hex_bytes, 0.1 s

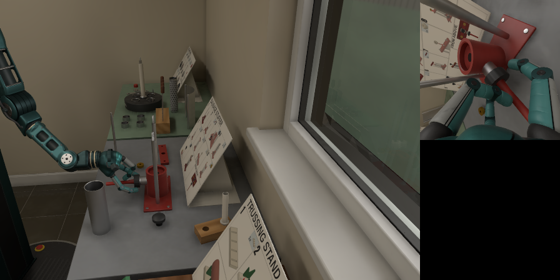R -255 688 1059, 76 63 17, -64 77 -1, 65, tips 0 29 107, 40 23 153, -41 23 153. Base. Camera 766, 0 45 89, 100 -1 0

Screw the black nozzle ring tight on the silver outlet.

7E78038037F992069B8EE800800800800800800800800800800800800
